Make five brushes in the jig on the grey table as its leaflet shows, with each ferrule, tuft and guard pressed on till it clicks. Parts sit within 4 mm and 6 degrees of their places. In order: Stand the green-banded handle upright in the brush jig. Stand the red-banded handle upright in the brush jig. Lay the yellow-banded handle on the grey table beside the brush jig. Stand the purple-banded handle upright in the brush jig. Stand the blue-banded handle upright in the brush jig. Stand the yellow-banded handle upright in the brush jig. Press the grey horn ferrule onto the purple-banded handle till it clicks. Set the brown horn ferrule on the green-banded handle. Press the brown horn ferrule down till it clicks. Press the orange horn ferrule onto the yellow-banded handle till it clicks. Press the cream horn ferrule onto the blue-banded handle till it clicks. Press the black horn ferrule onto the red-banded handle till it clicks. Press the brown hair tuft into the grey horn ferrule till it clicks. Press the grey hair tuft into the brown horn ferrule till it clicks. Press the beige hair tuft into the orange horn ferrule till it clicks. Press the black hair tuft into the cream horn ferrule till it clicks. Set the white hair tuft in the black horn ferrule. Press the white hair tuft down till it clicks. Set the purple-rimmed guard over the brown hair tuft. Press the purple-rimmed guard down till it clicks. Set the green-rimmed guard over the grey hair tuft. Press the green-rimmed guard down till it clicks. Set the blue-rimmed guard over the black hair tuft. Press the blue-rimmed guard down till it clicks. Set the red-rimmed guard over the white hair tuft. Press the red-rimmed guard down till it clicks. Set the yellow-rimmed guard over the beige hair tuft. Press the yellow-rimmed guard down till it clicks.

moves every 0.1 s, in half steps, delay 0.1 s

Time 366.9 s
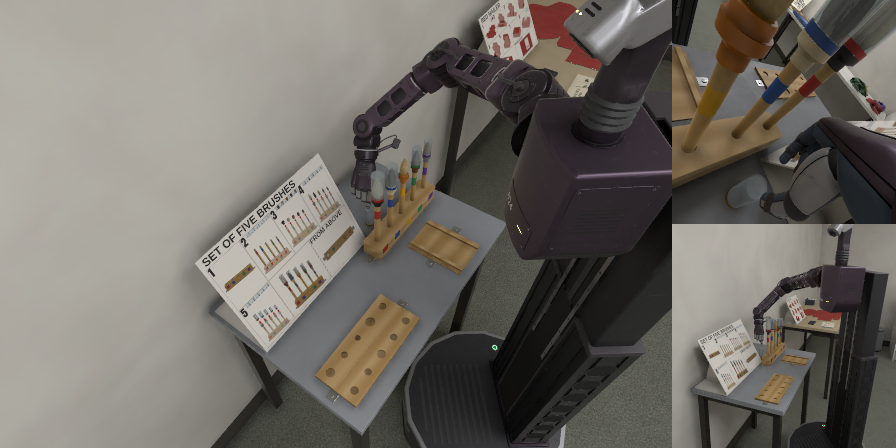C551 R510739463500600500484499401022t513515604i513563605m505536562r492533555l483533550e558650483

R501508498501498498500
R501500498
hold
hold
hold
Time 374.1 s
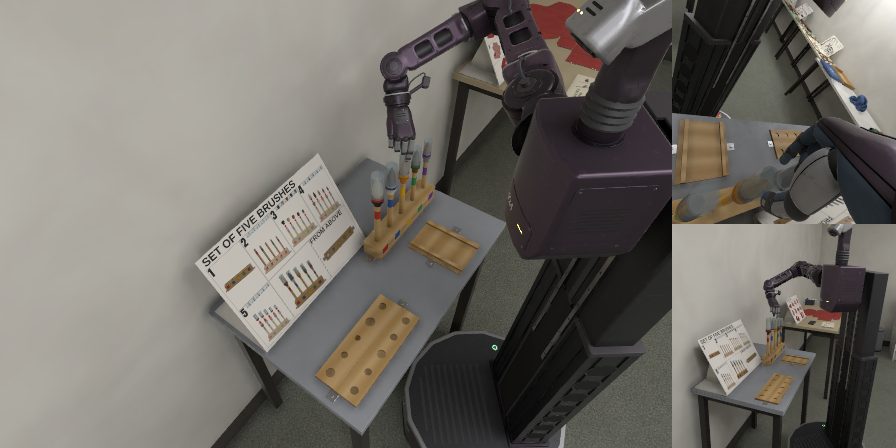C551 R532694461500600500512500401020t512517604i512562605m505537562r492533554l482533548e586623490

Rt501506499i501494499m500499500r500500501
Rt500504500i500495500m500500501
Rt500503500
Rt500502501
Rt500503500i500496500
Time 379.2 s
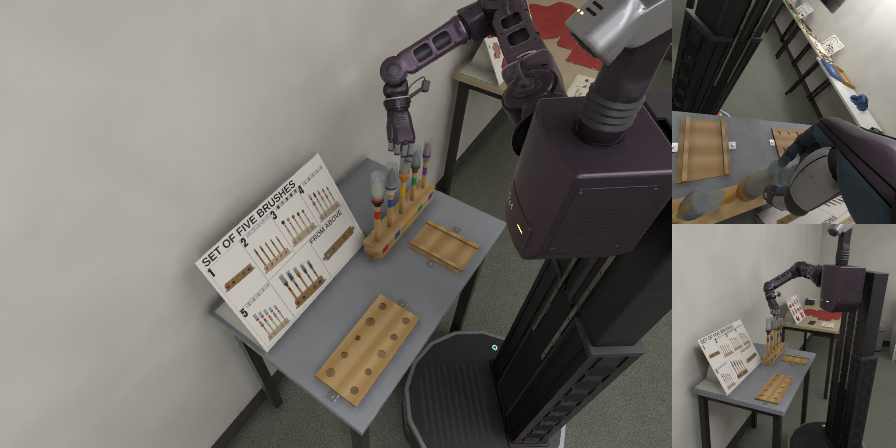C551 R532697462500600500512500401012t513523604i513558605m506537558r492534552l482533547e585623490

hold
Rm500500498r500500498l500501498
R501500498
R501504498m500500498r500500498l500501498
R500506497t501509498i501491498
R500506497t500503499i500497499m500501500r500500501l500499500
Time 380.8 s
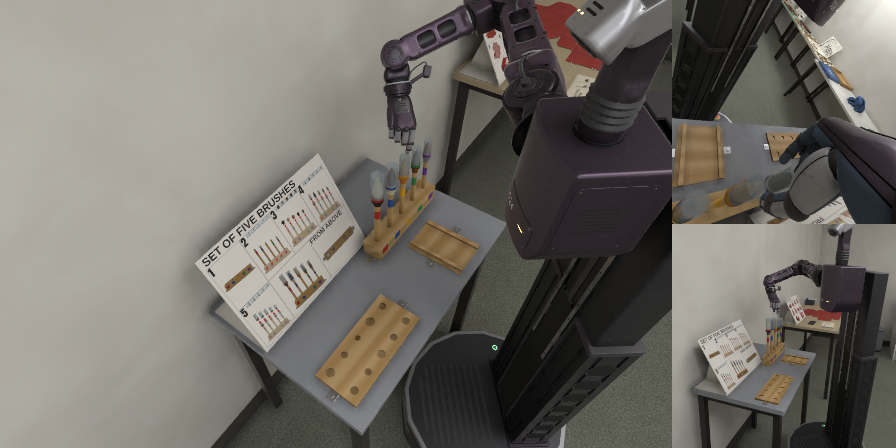C551 R532684461500600500512500401022t513515604i513563605m506537561r492534553l482533548e589620490

R500470497r500500502
R498484499m500500501
Rr500500502
hold
hold
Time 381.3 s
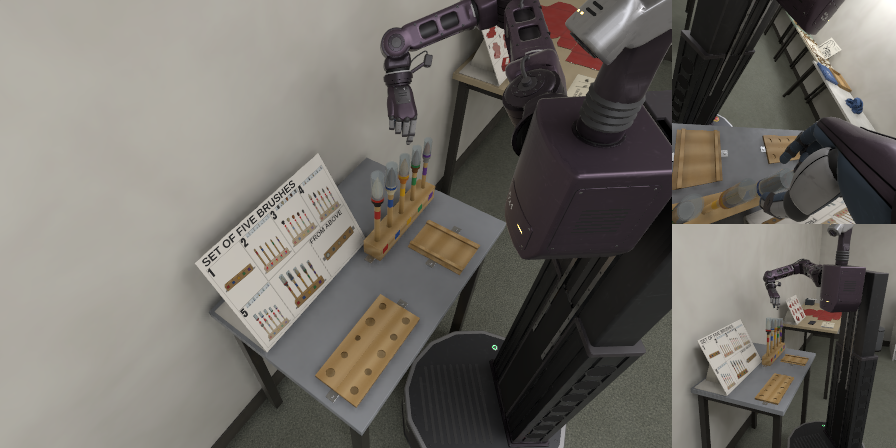C551 R532680462500600500512500401023t513515604i513564605m506537562r492534555l482533550e590620490

hold
hold
hold
R500500497
hold
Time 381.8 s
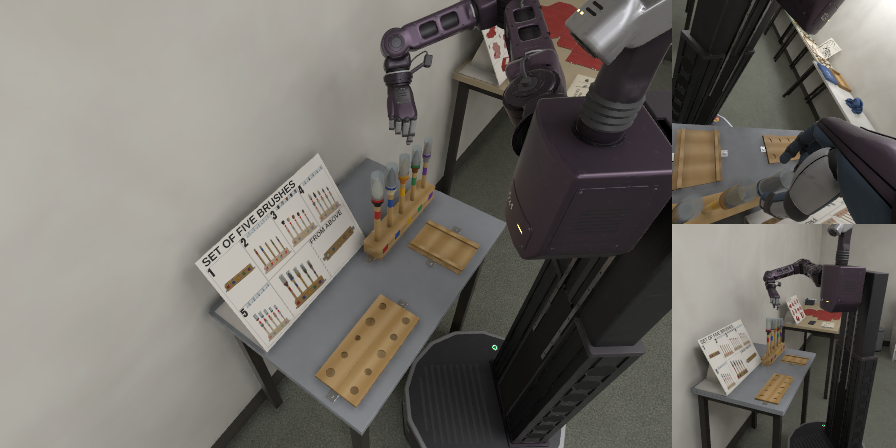C551 R532680462500600500512500401023t513515604i513564605m506537563r492534555l482533550e589620490

hold
hold
hold
hold
hold
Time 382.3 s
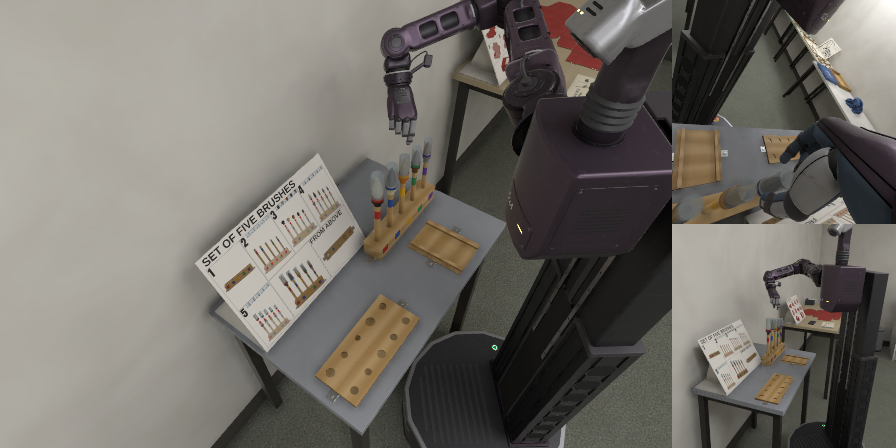C551 R532680461500600500512500401023t513515604i513564605m506537563r492534555l482533550e589620490

done
